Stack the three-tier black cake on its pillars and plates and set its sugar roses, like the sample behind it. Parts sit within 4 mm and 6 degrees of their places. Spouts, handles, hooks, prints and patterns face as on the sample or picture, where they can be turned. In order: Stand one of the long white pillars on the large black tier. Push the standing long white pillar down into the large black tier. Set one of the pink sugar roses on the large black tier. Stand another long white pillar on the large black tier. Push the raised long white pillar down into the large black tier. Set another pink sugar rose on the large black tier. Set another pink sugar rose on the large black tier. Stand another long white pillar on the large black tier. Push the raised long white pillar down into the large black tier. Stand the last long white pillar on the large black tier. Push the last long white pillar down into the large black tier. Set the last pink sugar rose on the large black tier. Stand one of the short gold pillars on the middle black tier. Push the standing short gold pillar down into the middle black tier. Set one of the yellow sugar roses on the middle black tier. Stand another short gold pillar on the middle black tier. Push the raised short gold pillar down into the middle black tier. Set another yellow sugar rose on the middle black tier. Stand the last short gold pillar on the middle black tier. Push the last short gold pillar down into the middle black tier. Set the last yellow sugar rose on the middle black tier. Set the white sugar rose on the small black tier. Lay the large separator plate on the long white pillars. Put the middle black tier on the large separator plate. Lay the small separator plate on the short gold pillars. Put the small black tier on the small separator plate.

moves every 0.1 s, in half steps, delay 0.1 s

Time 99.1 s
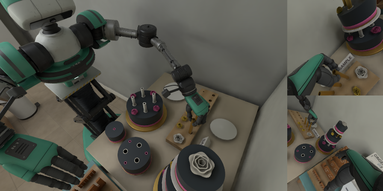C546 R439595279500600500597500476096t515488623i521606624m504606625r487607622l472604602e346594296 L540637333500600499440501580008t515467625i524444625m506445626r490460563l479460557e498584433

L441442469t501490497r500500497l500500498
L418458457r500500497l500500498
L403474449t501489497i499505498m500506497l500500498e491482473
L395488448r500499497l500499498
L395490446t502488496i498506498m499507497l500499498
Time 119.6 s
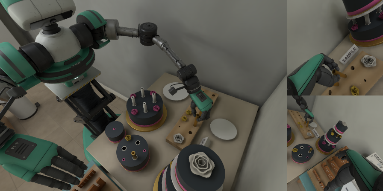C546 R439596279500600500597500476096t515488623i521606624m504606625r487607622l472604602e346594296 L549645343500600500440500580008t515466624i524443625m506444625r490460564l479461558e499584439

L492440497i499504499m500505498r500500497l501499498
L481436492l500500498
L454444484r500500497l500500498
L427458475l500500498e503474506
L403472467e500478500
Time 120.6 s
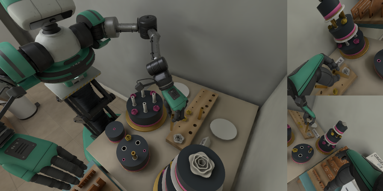C546 R439595279500600500597500476096t515488623i521606624m504606625r487607622l472604602e346594296 L515627332500600500440500580008t515466624i524443625m506444626r490459557l479460552e500575438

L386486460r499499499l500499499e488492455
L388486462e485490449
L392490464e483492447
L399496467t501489497i498506498r500498499e481496448
L423504475e482500457
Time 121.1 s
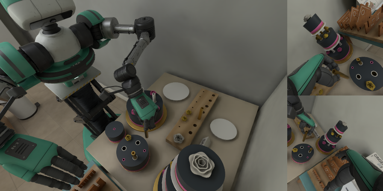C546 R439596279500600500597500476096t515488623i521606624m504606625r487607622l472604602e346594296 L486624322500600500440500580007t515466624i524443626m506444626r490458556l478458551e496572426

L452514484
L479512494
hold
hold
L500500500
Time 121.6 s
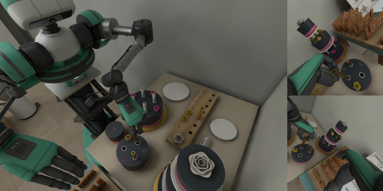C546 R439596279500600500597500476096t515488623i521606624m504606625r487607622l472604602e346594296 L478626320500600500440500580007t515466624i524443626m506444626r490457556l478458551e494573420

hold
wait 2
L500508504496500498500
L499514506492500497500
L498514504
L500506502
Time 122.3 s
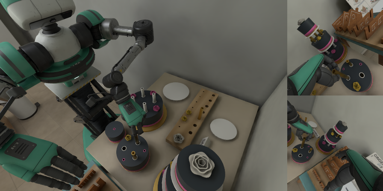C546 R439596279500600500597500476096t515488623i521606624m504606625r487607622l472604602e346594296 L477629320501600497440503580007t515466624i524443626m506444626r490457556l478458551e494574421

L500506500
L498508500
L498510500
L500510500
hold
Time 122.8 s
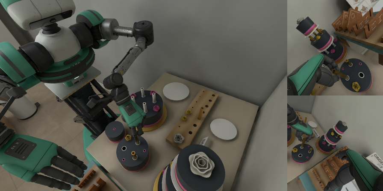C546 R439595279500600500597500476096t515488623i521606624m504606625r487607622l472604602e346594296 L477630320502600497440504580007t515466624i524443626m506445626r490457556l478458551e494575421

L500506502
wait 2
Li499507498m500505498
hold
Lt500492498i499505498m500504498
L500504500t500497499i499502499m500501499
L500502500t500501500i500499500m500499500
L500498500t500501500i500498500m500499500
L500494500t500502500i500498500m500498500
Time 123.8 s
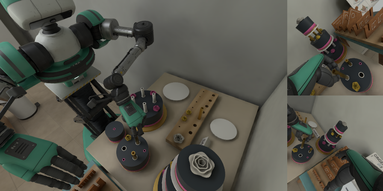C546 R439596279500600500597500476096t515488623i521606624m504606625r487607622l472604602e346594296 L477631320502600497440504580009t515467624i524442626m506444626r490457556l478458551e494576421

L500478500t500502500i500497500m500497500
L500462500t500505500i500494500m500492500r500501501l500501501
L502456498t500505500i500493500m500491500r500501502
L507462491502500502500t500503500r500502506l501502505
L512478483504500502500i500498500m501497500r500501504l501501504e493484485
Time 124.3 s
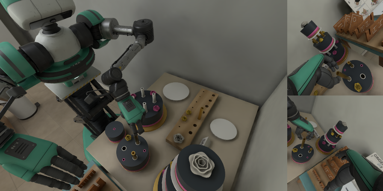C546 R439595279500600500597500476096t515488623i521606624m504606625r487607622l472604602e346594296 L478624320502600497440504580023t515472625i524435626m506435625r490458557l478459552e494573421

L516490476504500502500r500501507l501502504e490488479
L512498483504500502500r500501505l500500504
Ll500500504
hold
Lr500500501
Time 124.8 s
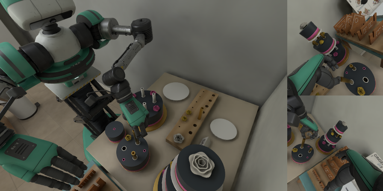C546 R439596279500600500597500476096t515488623i521606624m504606625r487607622l472604602e346594296 L480622316500600500440500580024t515473624i524434626m507433625r490460565l478461559e493571418

hold
hold
L500512500
L498524500
L498532500
L500536500
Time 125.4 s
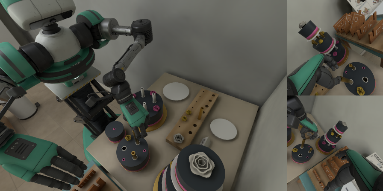C546 R439596279500600500597500476096t515488623i521606624m504606625r487607622l472604602e346594296 L480624316500600500440500580024t514473624i524434626m507433625r490460566l478461560e493572418

L502550502t501501500
L502560502
L500562502
L500560502t502503501e498522496
L500550502t502503501
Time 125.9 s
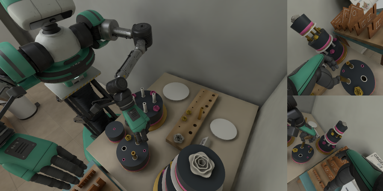C546 R439595279500600500597500476096t515488623i521606624m504606625r487607622l472604602e346594296 L480633316500600500440500580023t514471624i524434626m507433625r490460566l478461560e492577417

L500540500
L500526500t502503501
Lt502503501
Lt503502501
hold
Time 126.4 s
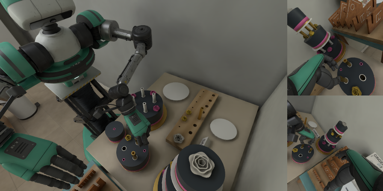C546 R439595280500600500597500476096t515488623i521606624m504606625r487607622l472604602e346594296 L480639316500600500440500580024t514472624i524434626m507433625r490460566l478461560e492579417

Lt503506502i500497500m500497500
L500502502t503513501i500491500m500492500
L500490502t503515501m500492500
L506474503t503514500
L515462511498504498500t500504500
L536474525498506500500t498497500
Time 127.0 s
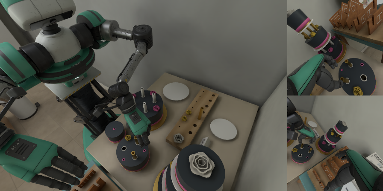C546 R439596279500600500597500476096t515488623i521606624m504606625r487607622l472604602e346594296 L481636316500600500440500580047t518487625i524425626m507425626r490460566l478461560e493578418

L556494539500508500500t498495500e523492552
L575516549500510500500e524500564
L586528556500512500500e523506570
L590534560500512500500e519512571
L590534560500512500500e516514567
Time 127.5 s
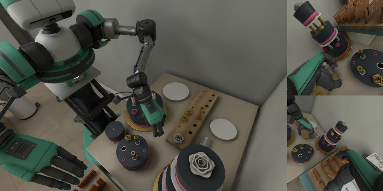C546 R439595279500600500597500476096t515488623i521606624m504606625r487607622l472604602e346594296 L498638327500600500448500585042t516482625i524425626m507425626r490460566l478461560e498577431

L588534560500512500500e512512561
L588536560500512500500
L590532558500512500500
L588534558500512500500
L586532556500510498500
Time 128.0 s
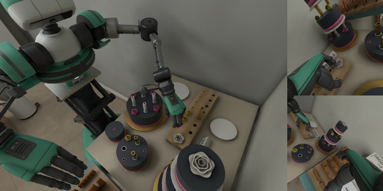C546 R439595279500600500597500476096t515488623i521606624m504606625r487607622l472604602e346594296 L520647342500600500457500590042t516482625i524425626m507425626r490460566l478461560e501581446

L577530553500508498500
L560524541e499506516
L543516528500504500500
L523506514
hold
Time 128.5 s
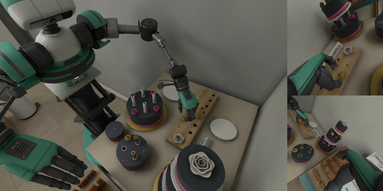C546 R439595279500600500597500476096t515488623i521606624m504606625r487607622l472604602e346594296 L536653352500600499462500593042t516482625i524425626m507425626r490460566l478461560e500584452

hold
hold
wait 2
L498516498t499496500i500504500m500503500
L498530498t499494500i500506500m500506500
L498538498502500500500t500494500i500506500
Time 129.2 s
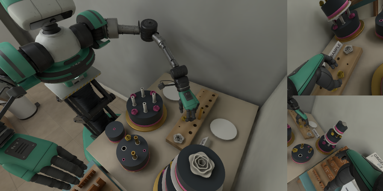C546 R439595279500600500597500476096t515488623i521606624m504606625r487607622l472604602e346594296 L536655352500600500463500593039t515481625i524427626m507426626r490460566l478461560e500584452

L500532500t500493500i500506500m500506500
L500520500t500494500i500506500m500506500
Lt500494500i500506500m500506500
Lt500494500i500506500m500506500
Lt500498499i500502499m500501499
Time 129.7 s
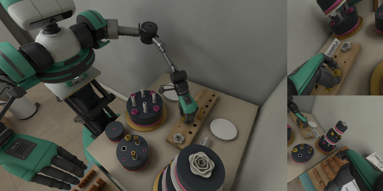C546 R439595279500600500597500476096t515488623i521606624m504606625r487607622l472604602e346594296 L537660352500600500463500593023t515473625i524436626m507435626r490460566l478461560e500587450

Lt500493498i499503499m500503499
L500496500t501488496i499504498m499504497r500500497l501500498
L500478500t501485496i499506499m499506498
L498456498t501487496i499506498r500500497l501499497
L493436495500504500500t501488497r500500497l501500497
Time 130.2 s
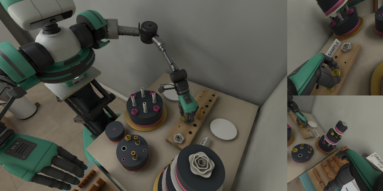C546 R439596279500600500597500476096t515488623i521606624m504606625r487607622l472604602e346594296 L537658352500600500462500593021t515471624i524436626m506435625r490460563l479461558e500587451

L485426487500508502500m500507497e503468508
L463426473500510502500r500500497l500500498e504466496
L438434456500512500500e503470484
L416450442500514500500m500506498r500499497l500500498e501480472
L408462436500516500500e499486464
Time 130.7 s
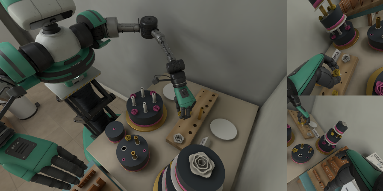C546 R439595279500600500597500476096t515488623i521606624m504606625r487607622l472604602e346594296 L527641345500600500470500595020t515471624i524437625m506436625r490460560l479460554e501580451

L404474435500516502500r500499497l500499498e498490454
L403474431498516502500e495490448
L401480433500518502500e492492440
L403474433500518500500r500499499l500499499
L403474433500518500500
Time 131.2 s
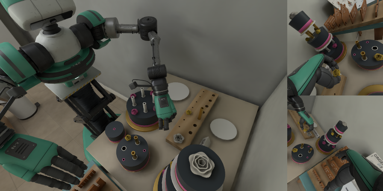C546 R439596279500600500597500476096t515488623i521606624m504606625r487607622l472604602e347594296 L503634329500600500484499599020t515471624i524437625m506435625r490459557l478459552e500577439

L404476435498518500500
L404480435498516500500e478490432
L403482433500516500500e471490430
L403494433500516500500e465498425
L406508436500518500500e461508427
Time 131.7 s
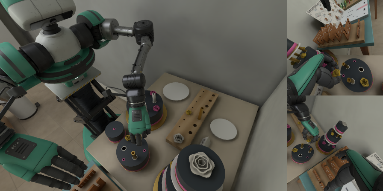C546 R439595279500600500597500476096t515488623i521606624m504606625r487607622l472604602e347594296 L478629312500600501499499600020t515471624i524437625m506435625r490458556l478458551e495575421

L421534447498518500500e462520439
L442554461498516500500
L468560479498512500500
L485552491500508500500
L496528498
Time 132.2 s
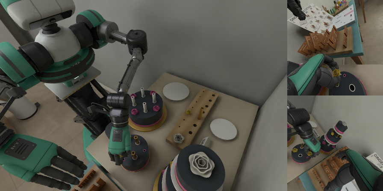C546 R439596279500600500597500476096t515488623i521606624m504606625r487607622l472604602e346594296 L463639302500600500512500599020t515471624i524437625m506435625r490458556l478458551e486580408

L500510500
hold
hold
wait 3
L498508504498498498500t501485496i499507498m500508497r499499499
L497516506498496496500t501484495i499508498
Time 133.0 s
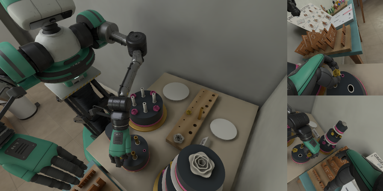C546 R439596279500600500597500476096t515488623i521606624m504606625r487607622l472604602e346594296 L462642301500600500513500599020t515471624i524437625m506435625r490458556l478458551e485582407

L496522504498496496500
L498522502
L498526502
L500530502
L500530500
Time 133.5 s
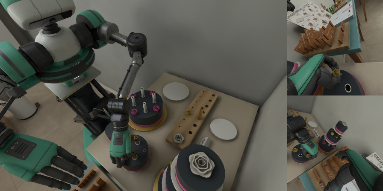C546 R439595279500600500597500476096t515488623i521606624m504606625r487607622l472604602e346594296 L462647302502600499511501599020t515471624i524437625m507435625r490457556l478458551e485584408

L500524500
L500516502
hold
hold
hold
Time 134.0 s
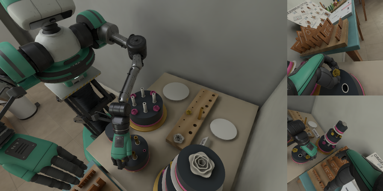C546 R439596279500600500597500476096t515488623i521606624m504606625r487607622l472604602e346594296 L462651302502600499511501599020t515471624i524437625m507435625r490457556l478458551e485586407

L502500500t501492498i499504499m500504498
L502498500t500499500i500500501m500501500
L502496500t500501500i500499500m500499500e502490498
L500492500t500501500i500498500m500498500
L500486500t500502500i500498500m500498500
L500478500t500502500i500497500m500497500
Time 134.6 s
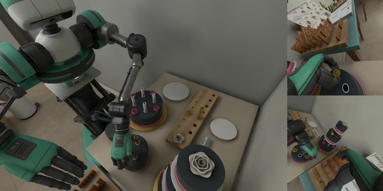C546 R439596279500600500597500476096t515488623i521606624m504606625r487607622l472604602e346594296 L462651302502600499511501599024t515473624i524435626m507433625r490457556l478458551e485585407

L500472500t500506500i500493500m500495500r500501504l501502502
L500468502t500505500l501502503
L509456505500494500500r500502507l501502506
L519446510500486500500
L544444524500478500500r500500504
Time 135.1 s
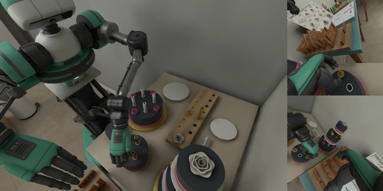C546 R439596279500600500597500476096t515488623i521606624m504606625r487607622l472604602e346594296 L463642303502600499508501600036t514479624i524428626m507428625r490459561l479461556e486582408

L568454538500474500500r500500502l500500502e530468543
L589470548500474502500r500500502l500500502e533476555
L597486553500474502500e531486557
L602498555502472502500r500500502e527494558
L602500555502470500500e523494556
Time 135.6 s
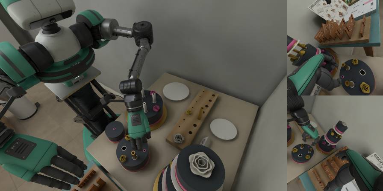C546 R439596279500600500597500476096t515488623i521606624m504606625r487607622l472604602e346594296 L483634313501600499486501599036t514479624i524428626m507428625r490459565l478461559e494576420

L601498553500468500500e521494552
L600498555500468500500e517496551
L600498555500468500500r500501500e514498547
L602496555500468500500e512496541
L600500555502468500500e509498537
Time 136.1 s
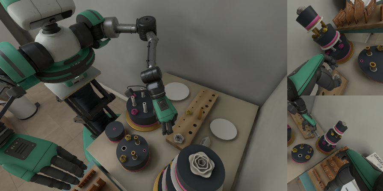C546 R439595279500600500597500476096t515488623i521606624m504606625r487607622l472604602e346594296 L508633327501600499459501591036t514479624i524428626m507428625r490460566l478461559e499574433

L599498553500468500500e507498533
L599498553500468500500e505498530
L600498555500470500500e504500524
L600498555500472500500e502502524
L600500555500474500500e502502518
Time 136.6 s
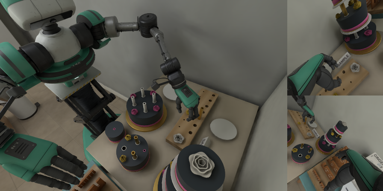C546 R439595279500600500597500476096t515488623i521606624m504606625r487607622l472604602e346594296 L534633340501600499436501577036t514479624i524428626m507428625r490460566l478461559e500574442

L597502553502476500500
L587504548502480500500
L563512534500484500500
L540518522500488500500
L517516510500492498500
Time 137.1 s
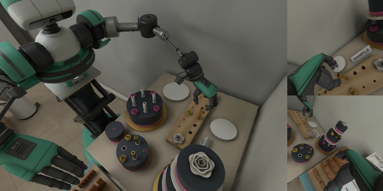C546 R439596279500600500597500476096t515488623i521606624m504606625r487607622l472604602e346594296 L555635351499600500423500564036t514479624i524428626m507428625r490460566l478461559e501576444

hold
hold
hold
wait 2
L500518500t501494500i500506500m500505500
L500536500500500502500
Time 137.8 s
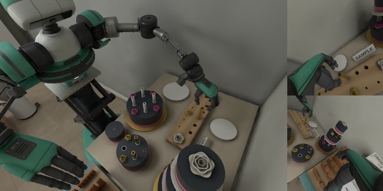C546 R439596279500600500597500476096t515488623i521606624m504606625r487607622l472604602e346594296 L556636352500600500421500562036t514479624i524428626m507428625r490460566l478461559e501577444

L498548500i499507500m500505500
L498542500t500495500i499507500m500505500
L498526500t500496500i500506500m500505500
Lt500496500i500507500m500505500
Lt500496500i500507500m500506500
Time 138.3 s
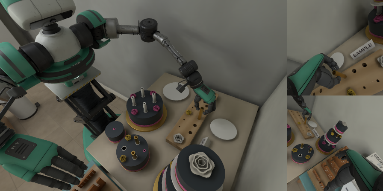C546 R439596279500600500597500476096t515488623i521606624m504606625r487607622l472604602e346594296 L556646352499600500421499562019t515471624i523438626m507436625r490460566l478461559e500581443

Lt500496500i500507500m500506500
Lt500495500i500507500m500506500
Lt500499499i500505499m499501499
Lt500494498i499503498m499502498r500500499
Lt501490497i499504498m499504498r500500497l501500498
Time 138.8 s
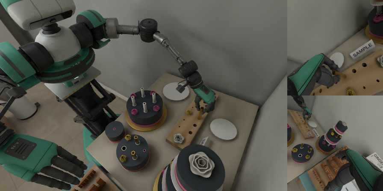C546 R439595279500600500597500476096t515488623i521606624m504606625r487607622l472604602e346594296 L556645352499600500421500562009t515468625i524446627m507442626r490460566l478461559e500581443

Li499502499m500503499
L500494500i499504499m500504499r500500497l501500497
L500476500t501492498i499505498r500500497e502484502
L500454500l501500498e502474504
L496438498r500500497l501500498
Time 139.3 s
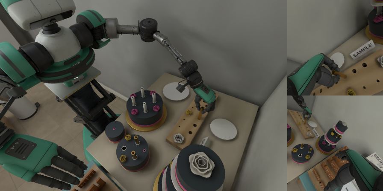C546 R439596279500600500597500476096t515488623i521606624m504606625r487607622l472604602e346594296 L556644352500600500421500562008t515467624i524446626m506442625r490460562l479461556e500580443

L485428493l500500498
L460428484t501491498m500505498r500499497l500500498
L433432472t501491497r500499497l500500498
L410448462t501490497i498505498l500499498
L398462457t501489497r500499498e499472486
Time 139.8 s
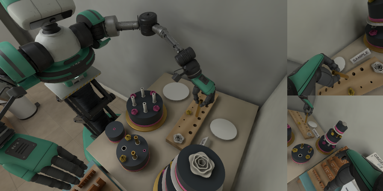C546 R439596279500600500597500476096t515488623i521606624m504606625r487607622l472604602e346594296 L549627349500600500421500562007t515467624i524446626m506442625r490460559l479461553e501572445

L391474454m500506497l500499499e496474480
L391478454r500499499l500499499e495480472
L389478452t502489497i499506498r500499499l500499499e493482467
L389480454
L391476454
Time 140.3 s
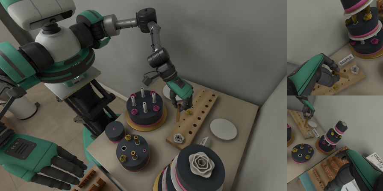C546 R439596279500600500597500476096t515488623i521606624m504606625r487607622l472604602e346594296 L522620338500600500421500562007t515467624i524446625m507442625r490459556l478459551e500567440

L389478454r499498499l500499500
L389478454e480482440
L389478454e476480438
L391480454e472482436
L389484454e468490433
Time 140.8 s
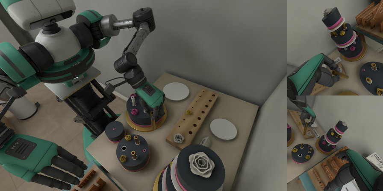C546 R439596279500600500597500476096t515488623i521606624m504606625r487607622l472604602e346594296 L494615327500600500421500562007t515467624i524447626m507442625r490457555l478458551e495563426

L389496456500502502500e464492433
L394510458
L412534464
L431554472
L460560486
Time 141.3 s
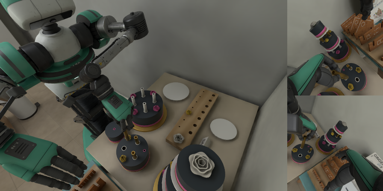C546 R439595279500600500597500476096t515488623i521606624m504606625r487607622l472604602e346594296 L467616316500600500422500562007t515467624i524447626m507442625r490457555l478458551e486562409

L483550494
L496530498
hold
L500500502
hold
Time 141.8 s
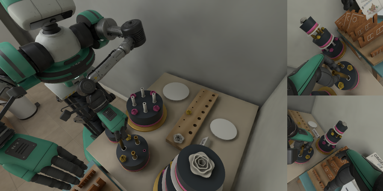C546 R439595279500600500597500476096t515488623i521606624m504606625r487607622l472604602e346594296 L462626314500600500422500562007t515467624i524447626m507442625r490457555l478458551e484567405

hold
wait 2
L500510500502500498500e495496494
L498518500
L498516500502500498500
L498508500
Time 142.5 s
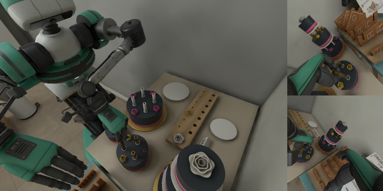C546 R439596279500600500597500476096t515488623i521606624m504606625r487607622l472604602e346594296 L462628314500600501422500562007t515467624i524447626m507442625r490457555l478458551e483567404

L500506500
L500508500
L500510500
L500510500
Lt503488496m499505498
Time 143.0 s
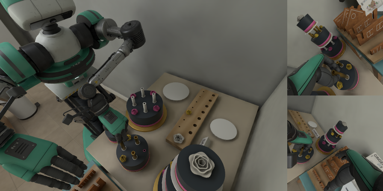C546 R439595279500600500597500476096t515488623i521606624m504606625r487607622l472604602e346594296 L462630314501600501422500562007t515467624i524447625m507442625r490457555l478458551e483568404

L500506502
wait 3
L500502500t501494499i499503499m500503499
L500500500t500500501i500501500m500501500
L500498500t500501500i500499500m500499500
L500494500t500501500i500498500m500498500
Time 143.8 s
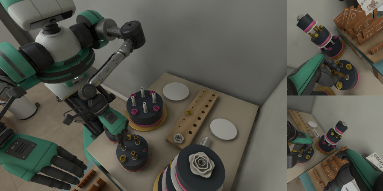C546 R439596279500600500597500476096t515488623i521606624m504606625r487607622l472604602e346594296 L462631314501600501422500562008t515467625i524446626m506442625r490457555l478458551e483569404

L500478500t500501499i500497500m500497500
L500462500t500502500i500497500m500497500
L504458500t500507500i500489500m500494500r500502504l501502502
L508466495500498500500t500506500l500501502
L515478491t500503500i499492500m500496500r500502507l500501504
